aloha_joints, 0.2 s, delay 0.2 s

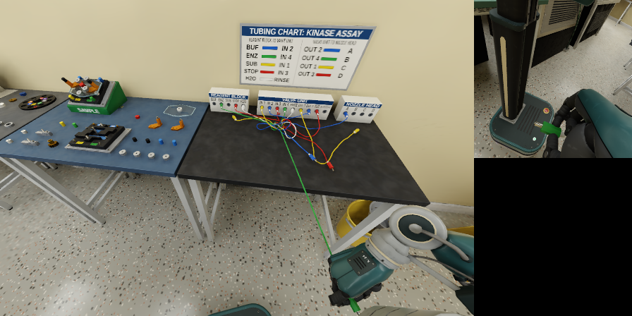R joints 97 122 -117 143 -72 83 114, 120 -270 34, -31 -6 -95, 0 100 -7, 0, tips 17 36 106, 19 57 106, 6 45 63, -11 43 55, -22 42 50. Torso joints 661. Base. Head -12 46. Camera 131 -21 533, 68 -14 -72, -20 -98 0
[1.688, 2.137, -2.034, 2.491, -1.258, 1.450, 1.989, 0.00, 0.017, 0.036, 0.106, 0.019, 0.057, 0.106, 0.006, 0.045, 0.063, -0.011, 0.043, 0.055, -0.022, 0.042, 0.050, 0.661, 0.000, 0.000, 0.000, -0.202, 0.804]

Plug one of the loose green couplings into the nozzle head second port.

[1.702, 2.078, -2.005, 2.449, -1.214, 1.457, 2.003, 0.00, 0.021, 0.055, 0.094, 0.022, 0.040, 0.094, 0.006, 0.045, 0.063, -0.010, 0.044, 0.055, -0.022, 0.041, 0.051, 0.661, 0.000, 0.000, 0.000, -0.202, 0.804]
